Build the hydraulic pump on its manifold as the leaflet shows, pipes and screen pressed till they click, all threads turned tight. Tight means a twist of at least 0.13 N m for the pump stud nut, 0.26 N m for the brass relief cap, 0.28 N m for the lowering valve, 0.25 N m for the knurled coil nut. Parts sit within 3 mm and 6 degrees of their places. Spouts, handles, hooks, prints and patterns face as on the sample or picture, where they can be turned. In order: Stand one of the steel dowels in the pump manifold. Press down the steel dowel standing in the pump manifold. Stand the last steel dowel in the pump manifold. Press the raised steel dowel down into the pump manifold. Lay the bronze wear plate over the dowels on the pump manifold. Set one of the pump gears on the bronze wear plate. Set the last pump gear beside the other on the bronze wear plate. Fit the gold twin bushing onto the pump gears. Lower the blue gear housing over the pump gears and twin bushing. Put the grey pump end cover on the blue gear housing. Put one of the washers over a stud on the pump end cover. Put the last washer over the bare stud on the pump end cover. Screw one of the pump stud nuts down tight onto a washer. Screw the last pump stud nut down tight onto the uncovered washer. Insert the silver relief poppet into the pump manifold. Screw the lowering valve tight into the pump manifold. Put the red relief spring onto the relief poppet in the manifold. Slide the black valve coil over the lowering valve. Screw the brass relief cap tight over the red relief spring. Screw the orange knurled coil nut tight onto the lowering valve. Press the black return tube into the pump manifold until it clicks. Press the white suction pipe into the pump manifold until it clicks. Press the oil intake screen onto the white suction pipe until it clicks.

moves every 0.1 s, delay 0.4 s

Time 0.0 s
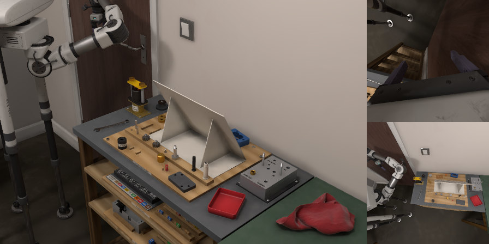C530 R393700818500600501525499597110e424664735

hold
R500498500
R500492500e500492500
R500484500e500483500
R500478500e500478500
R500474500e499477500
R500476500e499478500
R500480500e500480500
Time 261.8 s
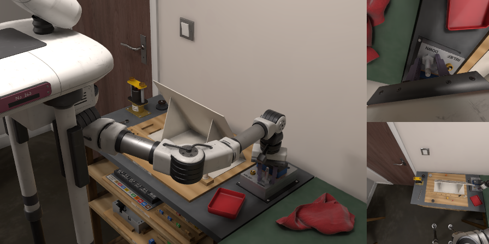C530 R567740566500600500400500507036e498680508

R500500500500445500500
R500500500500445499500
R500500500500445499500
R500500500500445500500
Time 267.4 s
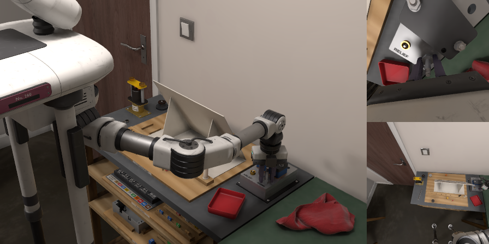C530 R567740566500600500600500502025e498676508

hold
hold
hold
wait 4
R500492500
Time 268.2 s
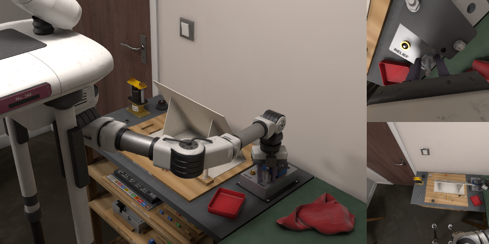C530 R567740566500600500600500501036e498676508

R499481500500499500500
R496467501500493500500
R490458502500488500500
R478458505500485500500
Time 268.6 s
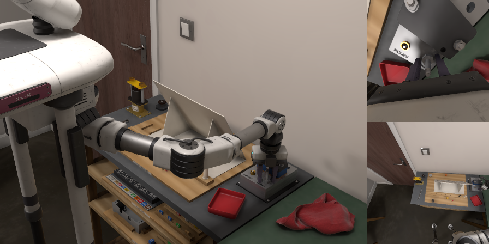C530 R567739566500600500600500500036e498675508

R466463508500484500488
R458471511500484500500
R453479513500483501500
R451483515500483501500
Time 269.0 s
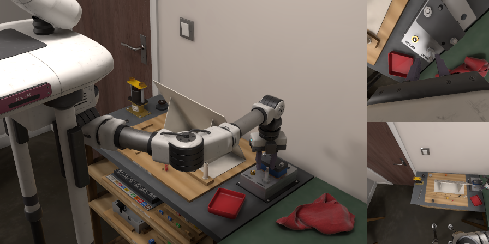C530 R562723568501600501599499516036e496667505

R450485517500484501500
R450487518500484501500e496497495
R450490518500483501500
R449494519500483501500
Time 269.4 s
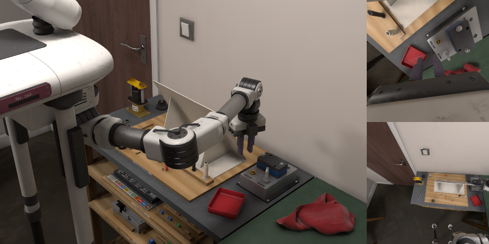C530 R543712573501600501592499540024e492661498

R449498520500483500500
R449506520500483501500
R451514519500484501500
R455523516500484501500
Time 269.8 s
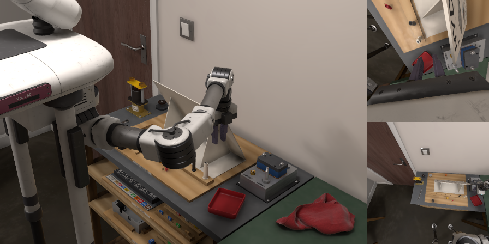C530 R521707582501600501579499561024e490660497

R459531514500484501500
R463538513500484501500
R468541511500484500500
R473540509500485500500
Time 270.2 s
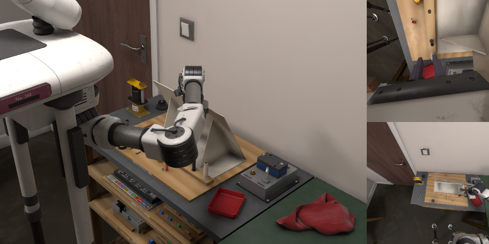C530 R500713590501600501561499579024e492662500

R479536507500487500500
R486526504500492501500
R492516502
R497508500501499500500
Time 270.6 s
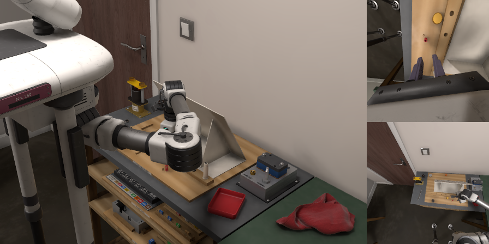C530 R486730595500600500541500591024e497670505

hold
hold
hold
hold
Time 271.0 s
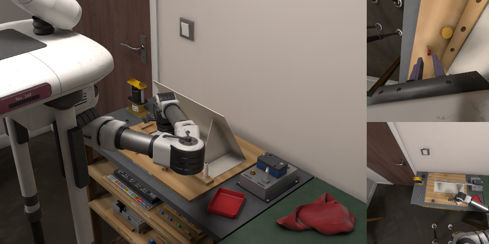C530 R481738596500600500533500594024e498674507

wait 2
R501505502500501500500e501505503
R501510504e502508504
R500515503e501511505
R500517501
R500515500
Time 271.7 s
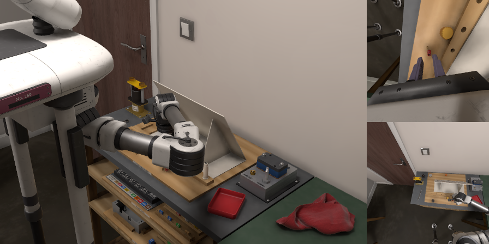C530 R482739596500600501534499594024e498675507

R500509500
hold
hold
R500500500500501500497
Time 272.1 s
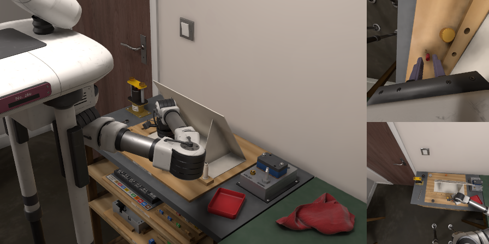C530 R482746597500600501534499594024e498679508

R501500500500501500496
hold
R500500500
R500500500500500500497
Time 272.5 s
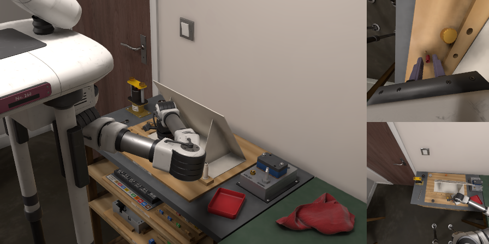C530 R482747597500600501535499594024e498679508

hold
R500500500500500500497
hold
R500500500500500500497
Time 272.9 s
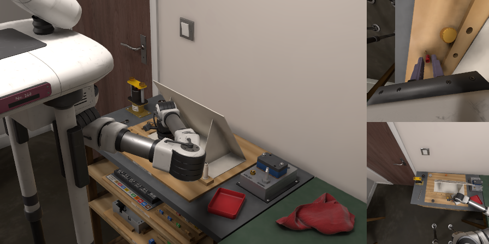C530 R482747597500600501535499594017e498679508

hold
R500500500500500500497
hold
hold
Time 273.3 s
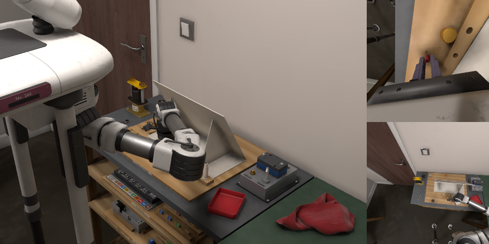C530 R482747597500600501535499594011e498679508

hold
R500494500
R502486499
R511477494500498500500
R521471488499497500500
R531470481500496500500
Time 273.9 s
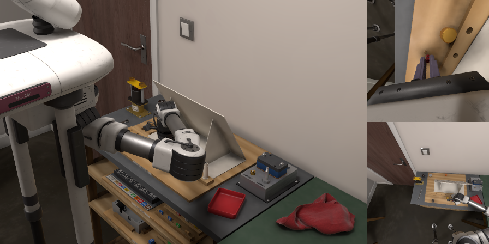C530 R482747597500600501535499594010e498679508

R537473477500494500500
R541477474500494500500e483491475
R542481473500494500500e484496478
R543484473500493500500
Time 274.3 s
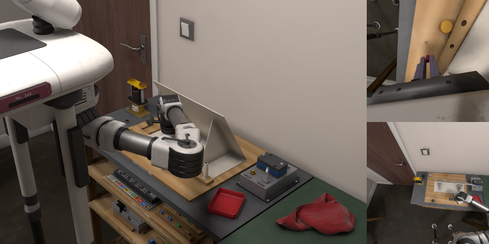C530 R488736594500600500532500595010e494671501

R545487473499493500500
R547489477500494500500
R550492482500494499500
R552495490500493499500
